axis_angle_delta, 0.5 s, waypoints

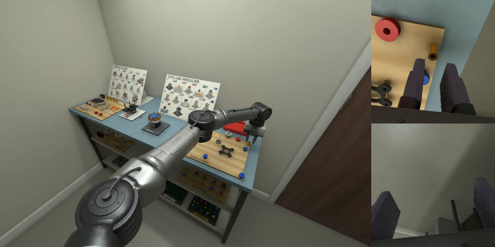R 377 -427 292, 0 0 -100, 0 -100 0, 94. L 582 635 66, 0 0 -100, 82 -58 0, 23. Base. Head 84 35. Camera 169 88 581, 9 82 -57, 99 -10 0

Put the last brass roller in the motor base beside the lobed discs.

right position: 0.0 0.0 0.0
left position: -0.3 0.0 -2.4; rotation: 0.46 -0.60 0.66 0.1
base: 0.0 0.0 0.0
